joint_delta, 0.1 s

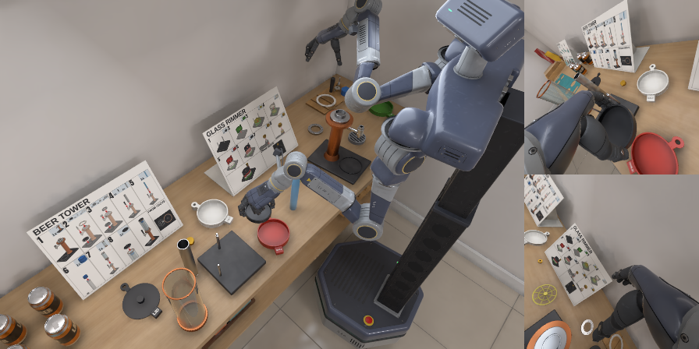R joints -47 86 55 102 -55 -110 -57, 500 -142 475, 0 0 -100, 94 34 0, 96, tips 15 -12 123, 21 106 124, 4 106 125, -13 107 122, -28 104 102. L joints 58 8 -42 112 -15 -87 32, 418 379 195, 0 0 -100, -64 -77 0, 85, tips 15 3 124, 24 -96 125, 6 -98 125, -10 -43 57, -22 -42 51. Torso joints 703. Base. Camera -11 942 1196, 38 -53 -76, -81 -59 0

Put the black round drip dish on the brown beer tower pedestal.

R499499500498500502502500 L500502500498501501500485t501476500i499514501m501511500r500500500l500500500 B485448525
